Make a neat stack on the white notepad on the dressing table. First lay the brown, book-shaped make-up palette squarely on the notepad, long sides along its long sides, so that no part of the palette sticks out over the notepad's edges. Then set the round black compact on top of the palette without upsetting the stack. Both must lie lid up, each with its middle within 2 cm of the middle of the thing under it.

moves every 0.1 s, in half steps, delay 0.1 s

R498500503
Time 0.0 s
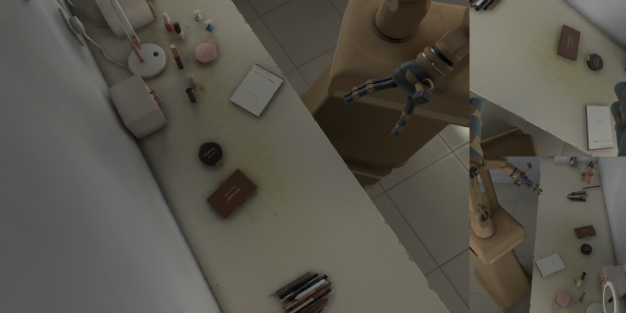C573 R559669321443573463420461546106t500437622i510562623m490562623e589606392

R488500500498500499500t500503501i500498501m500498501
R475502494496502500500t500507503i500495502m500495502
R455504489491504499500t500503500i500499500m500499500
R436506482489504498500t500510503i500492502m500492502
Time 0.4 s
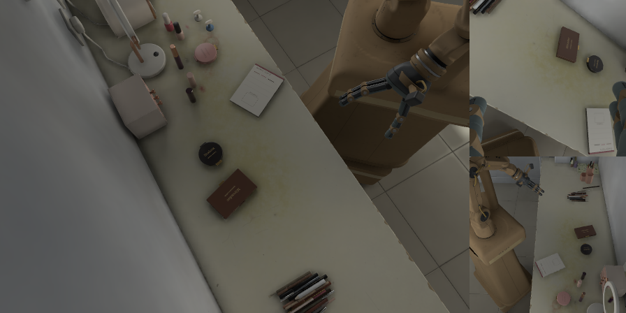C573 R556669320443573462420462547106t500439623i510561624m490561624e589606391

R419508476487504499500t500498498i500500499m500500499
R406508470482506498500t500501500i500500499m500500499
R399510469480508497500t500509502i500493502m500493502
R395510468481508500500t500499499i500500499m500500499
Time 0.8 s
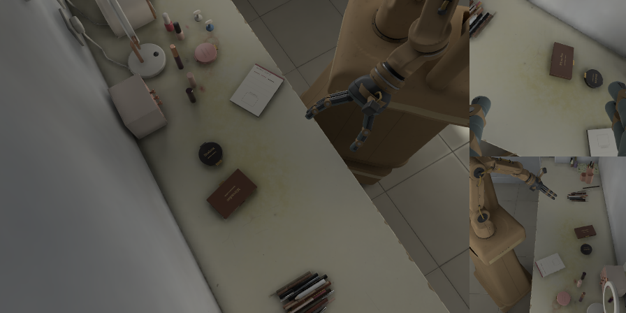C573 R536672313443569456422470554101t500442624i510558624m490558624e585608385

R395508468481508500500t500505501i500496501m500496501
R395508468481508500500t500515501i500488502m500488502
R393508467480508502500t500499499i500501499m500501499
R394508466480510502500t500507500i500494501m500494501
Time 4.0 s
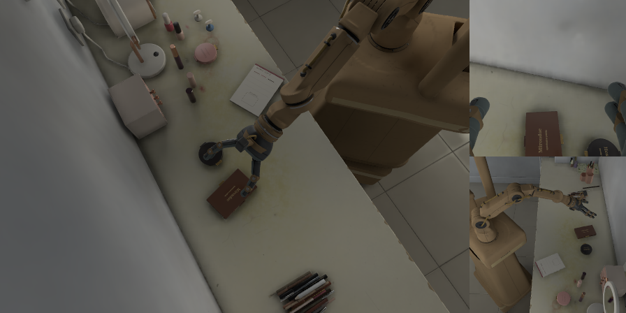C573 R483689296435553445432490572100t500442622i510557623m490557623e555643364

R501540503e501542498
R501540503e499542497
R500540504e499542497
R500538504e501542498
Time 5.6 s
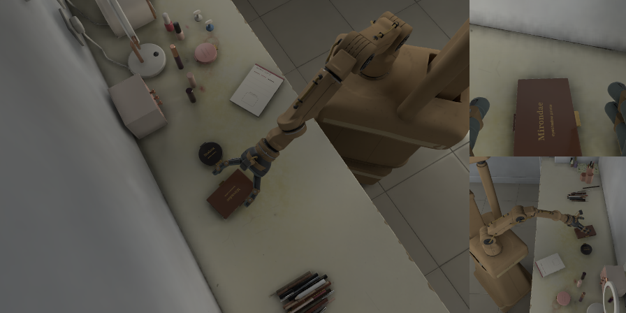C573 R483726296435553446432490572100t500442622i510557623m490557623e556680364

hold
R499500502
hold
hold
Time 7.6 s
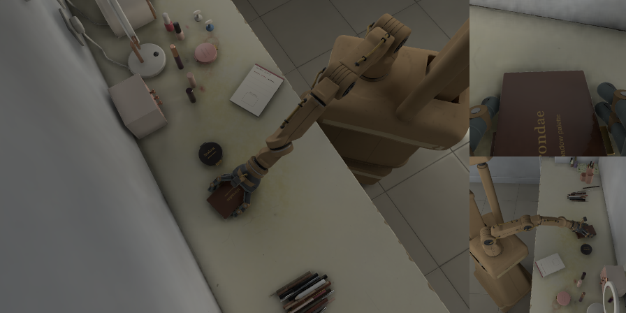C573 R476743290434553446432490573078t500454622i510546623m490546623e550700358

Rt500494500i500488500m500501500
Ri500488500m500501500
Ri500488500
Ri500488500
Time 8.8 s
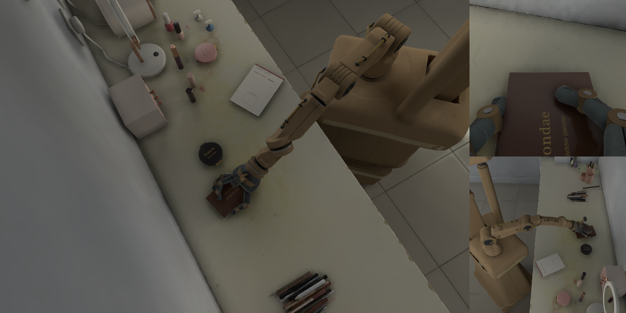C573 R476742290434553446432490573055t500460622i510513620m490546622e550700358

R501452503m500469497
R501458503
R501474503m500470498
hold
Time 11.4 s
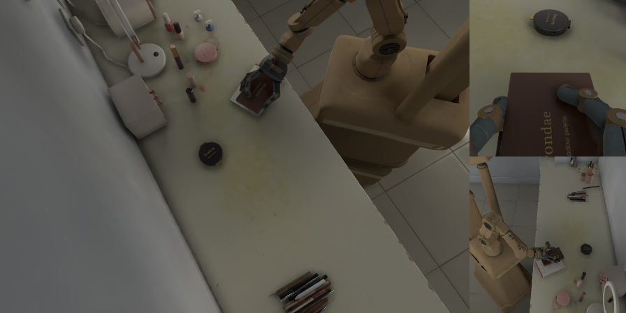C573 R499731365446552434419490558055t500461622i510515621m490547622e565661400

R512506557
R507504535502498501500
R501502517
hold
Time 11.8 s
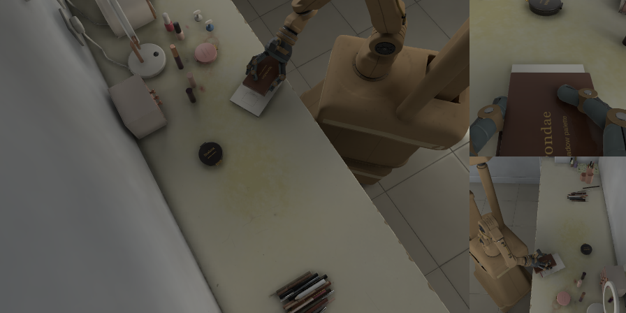C573 R503732378447552433418490556055t500461622i510515621m490547622e565662406

hold
Rt500523496i500504502m500470497
R495504497501500498500
R487510483
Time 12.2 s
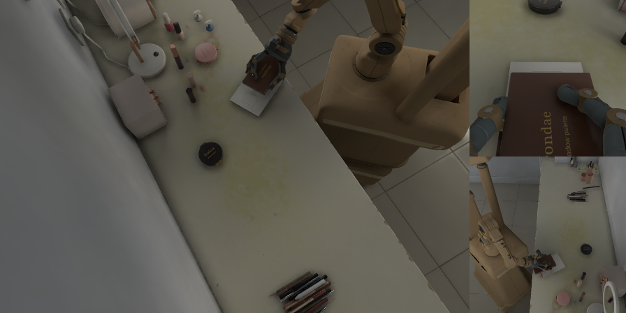C573 R502733378448552433418490556055t500461622i510515621m490547622e565662406

R478516470
R474522463
R478526468
R488524481
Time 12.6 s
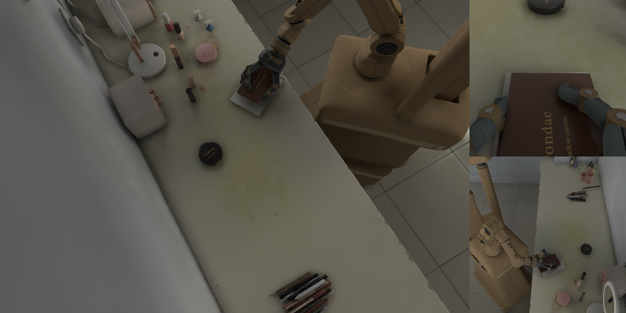C573 R498737371448553433418490556056t500461622i510516622m490547622e560664404

R495518492t500513498i500501500m500482500
Rt500501500i500501500m500498500
R499502502t500499500m500501500
Rt500499500i500502500m500501500
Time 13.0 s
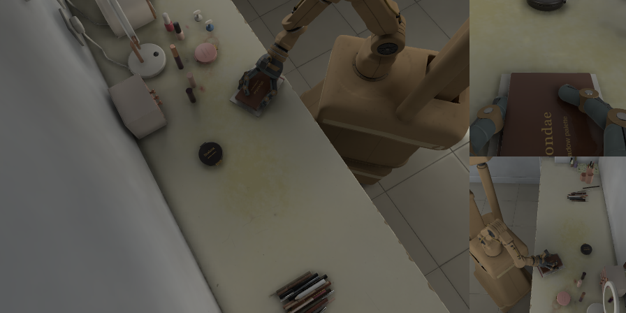C573 R497740369448553433418490556057t500460622i510516621m490549622e556666403

Rt500498500i500503500m500502500
Rt500498500i500504500m500502500
Rt500492500i500515501m500507500
Rt500488500i500525501m500512500
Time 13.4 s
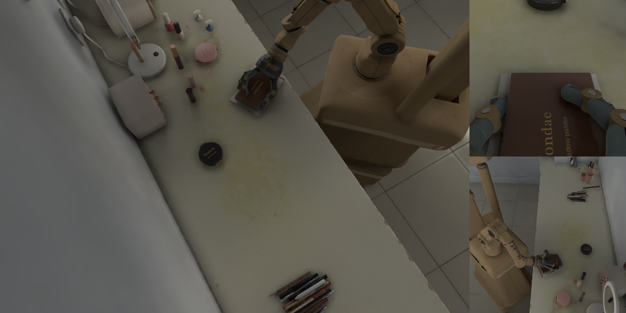C573 R497740369448553433418490556062t500458622i510519621m490551622e556666403

Rt500490500i500529502m500509501
Rt500496500i500522501m500503501
Rm500497501
Rm500495500
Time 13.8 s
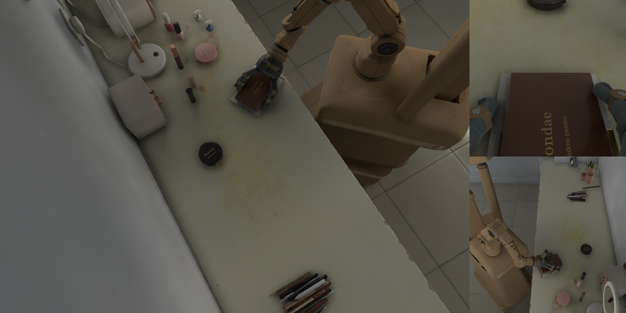C573 R497740369448553433418490556091t500448622i510547624m490561623e556666403

Rm500495500
Rm500495500
Rm500496500
Rm500496500
Rm500497500
R501492503t500499500i500501500
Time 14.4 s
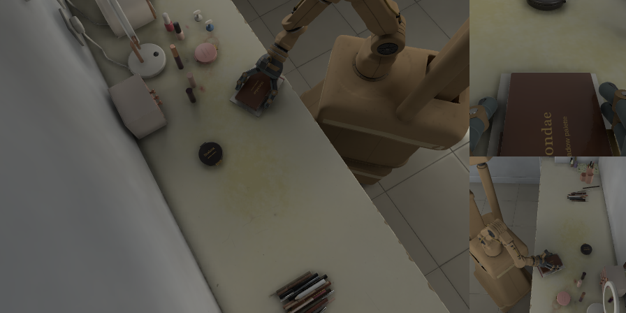C573 R497740369448553433418490556088t500449622i510550624m490552623e556666403

R502476504
R504458509t500497500i500503500m500502500
R504444517503504499500
R490448513507512497500t500496500i500505499m500504500
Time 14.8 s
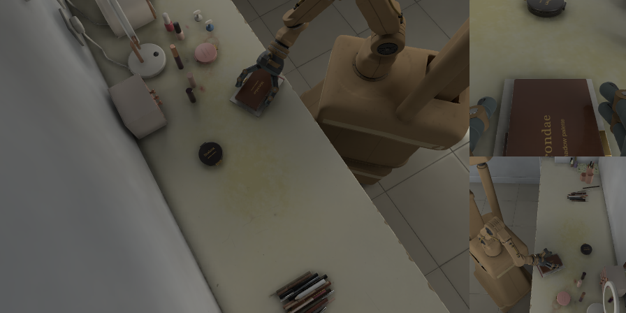C573 R497735370448553433418490556089t500448622i510550624m490551623e560664403

R463472496511524497500
R441490482514532499500t500497500i500504500m500504500
R433492475516534501500i500503500
R432488470512534503500
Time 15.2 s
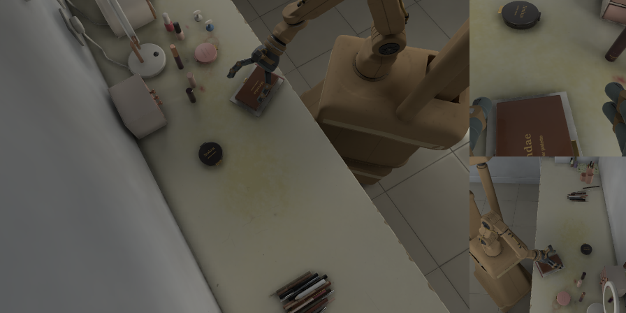C573 R490728370439559447428486567097t500444622i510555623m490555623e565661399

R433486461510534506500
R436484451507534507500
R441480443505534508500
R448480433502534508500
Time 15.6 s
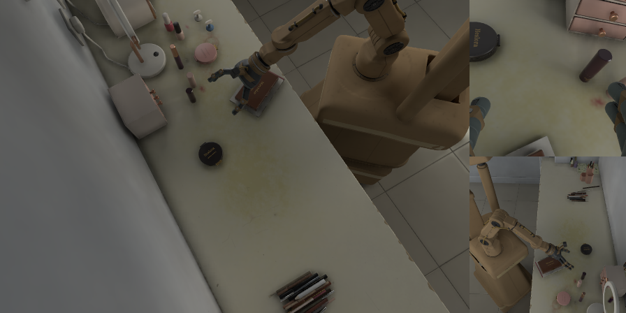C573 R475726361427561470448478582100t500443622i510557623m490557623e561664391

R458484420498534508500
R473492411491534506500
R490502405485534505500
R506512410485530502500
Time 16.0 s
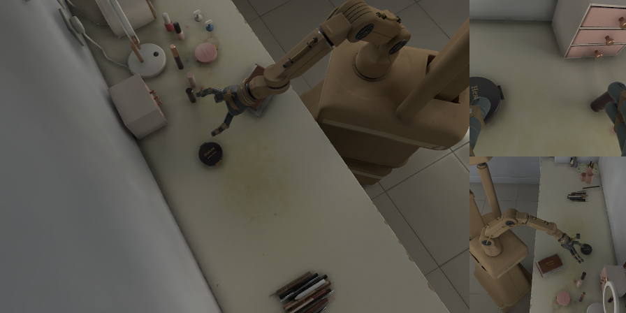C573 R466723345418557490472477593100t500443622i510557623m490557623e555672377

R517520423486524501500
R519520442488518500500
R517516461491512499500
R511512479493506500500
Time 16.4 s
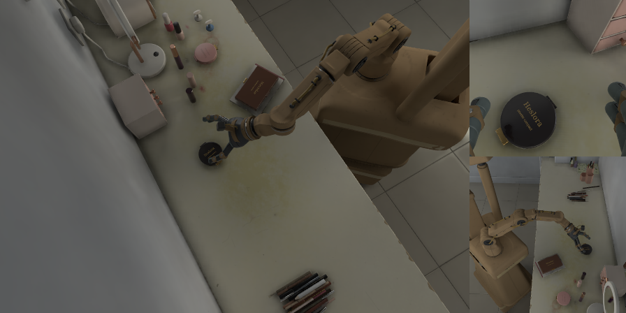C573 R468726327417556500492487599100t500443622i510557623m490557623e553685364

R505506491
hold
hold
R493518503i500499500m500499500
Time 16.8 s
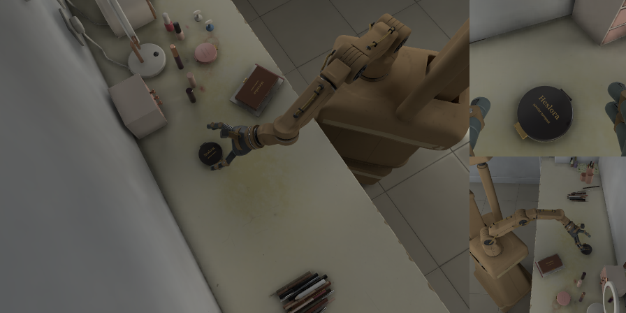C573 R470728324417555501495490599100t500443622i510557623m490557623e553687362

R488538504501500498500t500502500
R485550502t500501500m500498500
R485554502t500502500i500498500m500498500
R491548504t500504501i500497501m500497501
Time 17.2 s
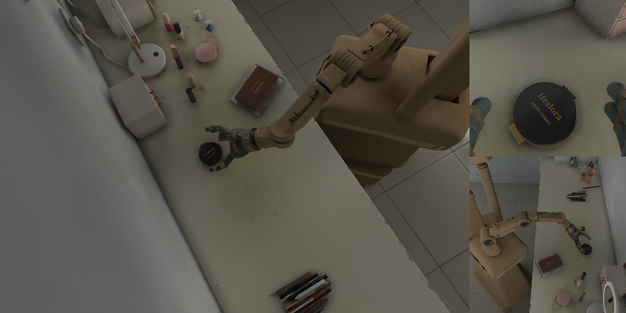C573 R467735324417556502494489599098t500444622i510556623m490556623e551692361

R495534504t500501500i500499500m500499500
R499518502t500504501i500497501m500496501
Rt500498500i500501500m500501500
R501502503t500498500i500500499m500501500
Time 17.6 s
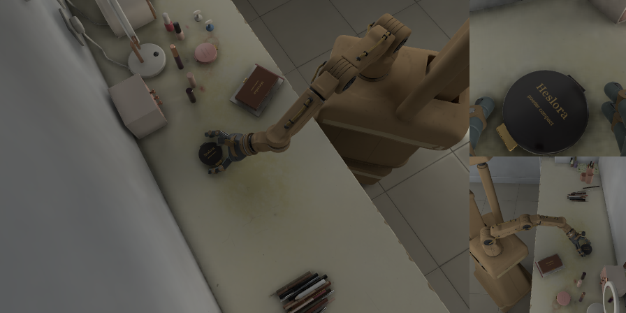C573 R466743324417556501495489599093t500446623i510554624m490553624e550696360

Rt500500499i500499499m500499499
Rt500506499i500493499m500492499
Rt500511499i500488500m500489499
Rt500511500i500488500m500488500
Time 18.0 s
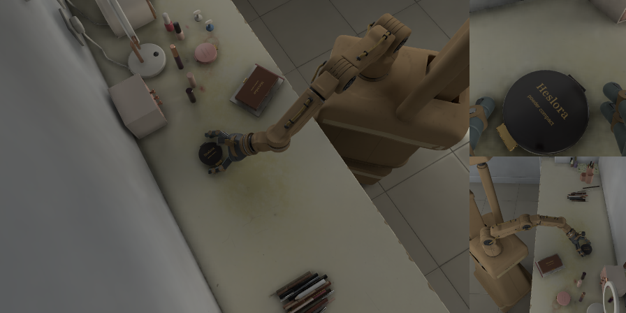C573 R466743324417556501494490599090t500447622i510552623m490551623e549696360

Rt500509500i500487500m500488500
Rt500506500i500495500m500494500
Rt500505500i500495500m500495500
Rt500497500i500498500m500498500
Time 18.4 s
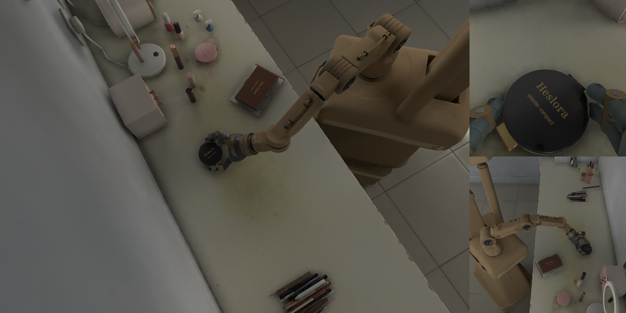C573 R466743324417556501494490599067t500457622i510538623m490539623e549696360

Rt500502501i500494500m500493500
Rt500508501i500491500m500489500
R499496502t500512501i500491500m500489500
R499480502t500516499i500488499m500485499
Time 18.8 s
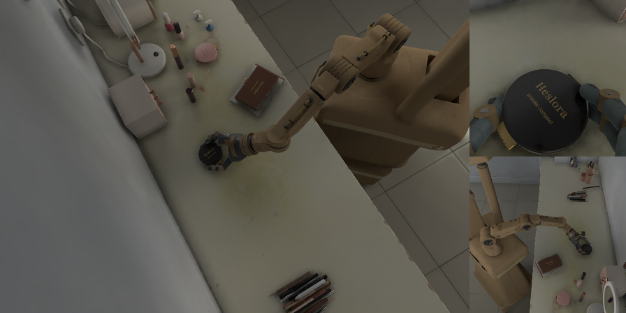C573 R466743324417556501494489599063t500457623i510532623m490538623e550696360

R501460503m500483498
R501454503t500514499m500480498
R501460503t500513499i500498500m500481498
R501476503t500511499i500503500m500483498
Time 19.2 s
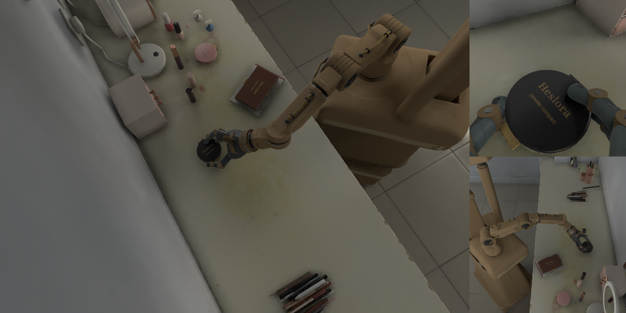C573 R466736324417556501494489599057t500460623i510523622m490539623e550694361

R501492503t500509500i500505501m500485499
Rt500507500i500506501m500486499
Rt500506500
R501498503t500507500i500501500
